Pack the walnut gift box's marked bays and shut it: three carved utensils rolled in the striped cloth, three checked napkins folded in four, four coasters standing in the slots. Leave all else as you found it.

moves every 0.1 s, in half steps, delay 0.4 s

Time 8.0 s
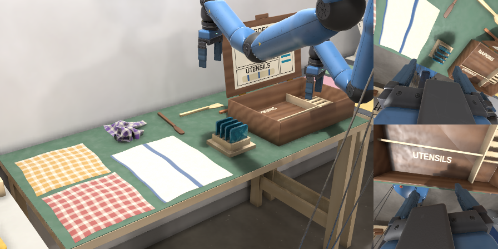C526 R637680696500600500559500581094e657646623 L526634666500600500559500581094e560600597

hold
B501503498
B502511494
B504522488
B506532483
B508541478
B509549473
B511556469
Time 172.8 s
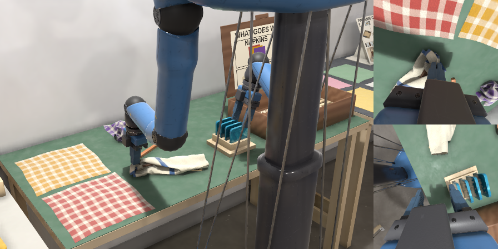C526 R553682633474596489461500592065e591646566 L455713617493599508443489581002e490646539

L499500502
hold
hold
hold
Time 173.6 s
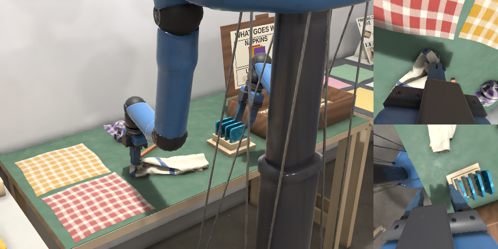C526 R555682631474596489462500593065e592646563 L455714617493599508442489581002e490646539

R472512496499504504500
R461516492498506506500
R453522490498508506500
R447524490498510506494
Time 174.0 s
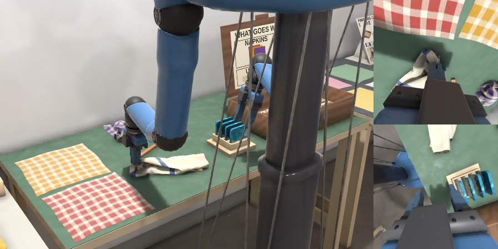C526 R554682631473596489462500593065e592646563 L455713617493599508442489581002e490646539

R445526489498510508500
R447526490497510510494
R453532490497510510500
R459538490499508510494
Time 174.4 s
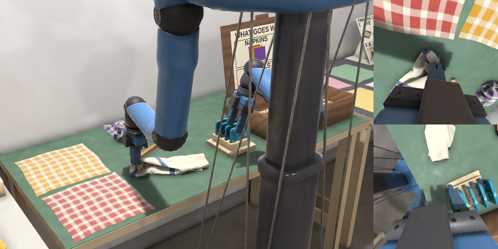C526 R545687629470595490467500594054e595646564 L455713617493599508442489581002e490646539

R466546487498508512500
R473550487498510514494
R476554489498510514500
R478554489496508511500
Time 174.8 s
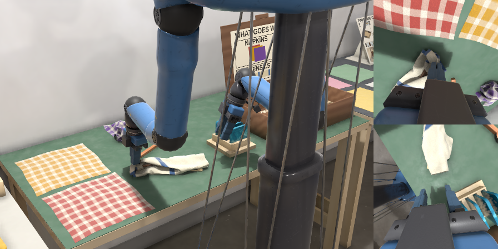C526 R533693627463592490474500597042e597646565 L455713617493599508442489581002e490646539

R480548490496508511500
R481540492499508510500
R487528494500506508500
R493516496
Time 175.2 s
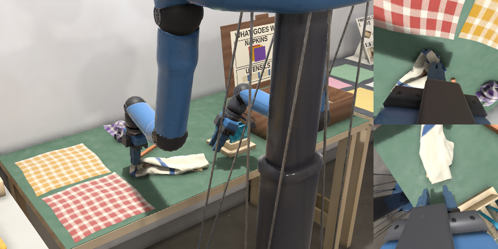C526 R527705625454588491481500598035e599645564 L455713617493599508442489581002e490646539

R499508497
hold
hold
hold
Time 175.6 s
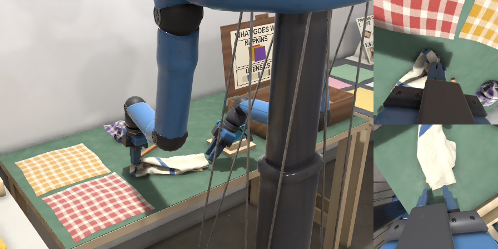C526 R524713623448585492485500599035e600645564 L455713617493599508442489581002e490646539

hold
hold
hold
hold
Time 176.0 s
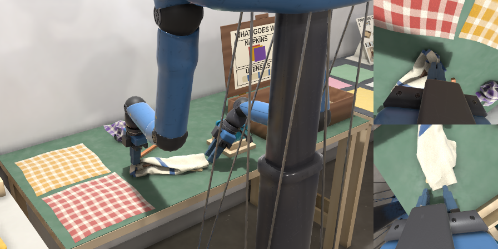C526 R523713623448585492485500599035e600645564 L455713617493599508442489581002e490646539

R501500503
R505500504
R508502507
R514504509
R515504511
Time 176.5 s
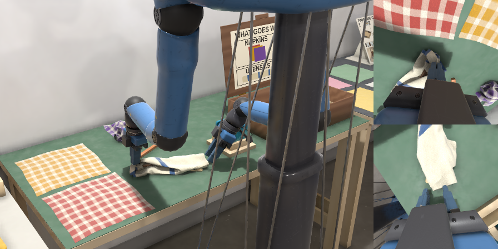C526 R524713623448585492485500599035e600645564 L455713617493599508442489581002e490646539

R512504510
R500502506
R487502500
R480502496
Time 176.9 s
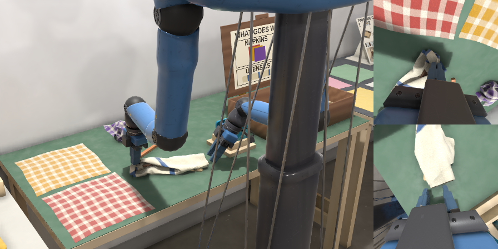C526 R526714625448585492485500599035e599645564 L455713617493599508442489581002e490646539

R476502495
R474502496
R474502496
R476502497
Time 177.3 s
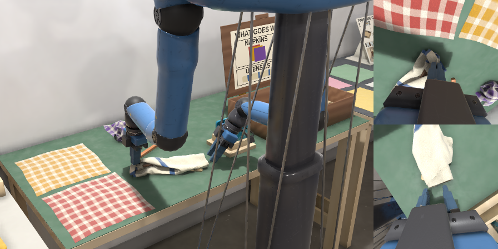C526 R525715626448585492485500599035e598645565 L455713617493599508442489581002e490646539

R476500497
R475500494499500502497
R475500494
R474498496
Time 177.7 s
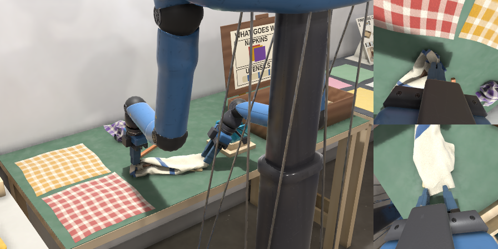C526 R519715625448585492485500599035e598646568 L455713617493599508442489581002e490646539

R474498496500500500496
R474500496
R474500496500500500503
R476498497
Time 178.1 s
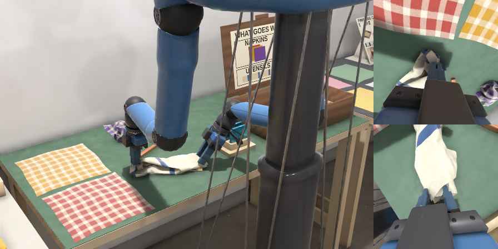C526 R514716624447585492485500599035e598647571 L455713617493599508442489581002e490646539

R476498497
R478500497
R480500496
R487500496
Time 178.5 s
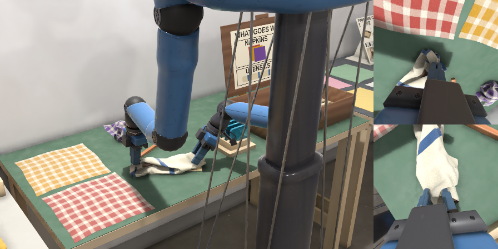C526 R508716623447585492486500599031e596647574 L455713617493599508442489581002e490646539

R492498500
R496498501
hold
R500500500
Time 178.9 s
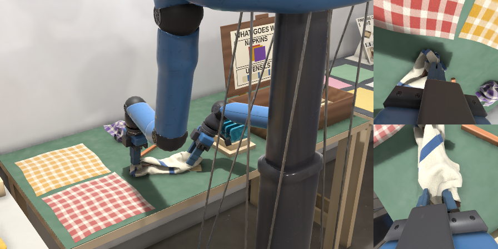C526 R503716622447585492486500599034e594648577 L455713617493599508442489581002e490646539

hold
hold
hold
hold
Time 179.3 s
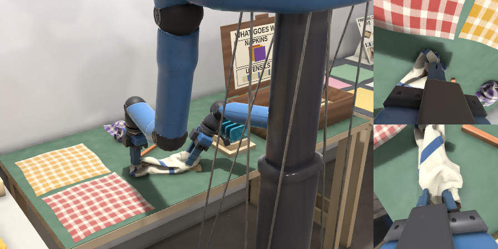C526 R503715622447585492486500599034e594648577 L455713617493599508442489581002e490646539

hold
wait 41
R504500499
R508498500
R515498500
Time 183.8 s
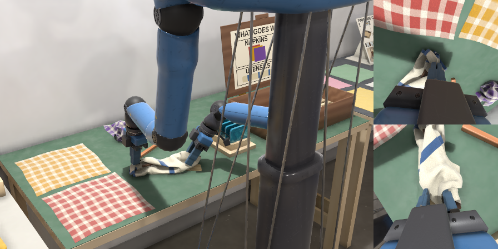C526 R503715622447585492486500599034e594648577 L455713617493599508442489581002e490646539

R521496500500500500503
R527496500
R531496501500500500505
R531496501
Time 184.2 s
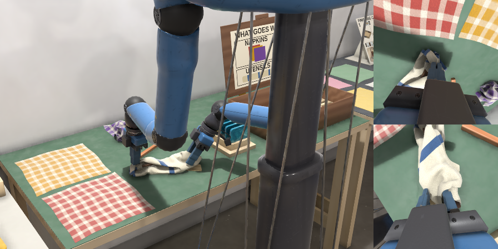C526 R504715622447585492486500599034e594648577 L455713617493599508442489581002e490646539

R531498501501500498504
R531500501501502496500
R532502497499504496505
R531504495500506494500
